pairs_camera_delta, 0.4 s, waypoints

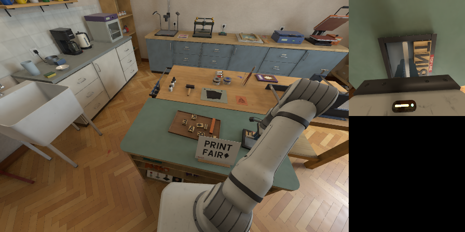R 563 148 838, 0 68 73, 39 -67 63, 11. Base. Camera 769, 0 -69 -73

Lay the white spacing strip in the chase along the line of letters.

position x=+7 y=+1 z=+0 rotation rx=-0.1 ry=+0.6 rz=+0.8 grip=-5 | base forward=+0 left=+0 turn_left=+0.0
